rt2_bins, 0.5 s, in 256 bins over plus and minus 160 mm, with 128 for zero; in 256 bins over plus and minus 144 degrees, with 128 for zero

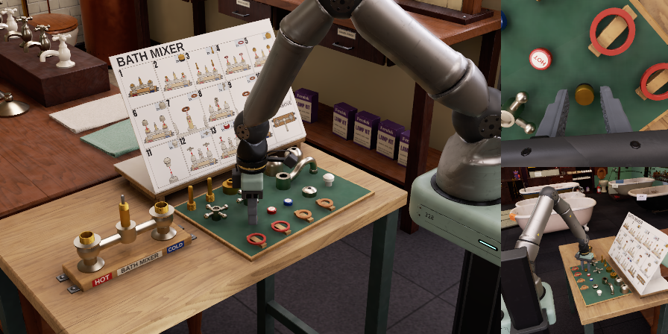R 339 -360 853, 0 0 -100, 64 77 -1, 34. Base. Camera 1186 677 1680, -56 -69 -47, -77 64 -1

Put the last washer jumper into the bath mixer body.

0 134 126 144 128 128 128 255 128 128 128
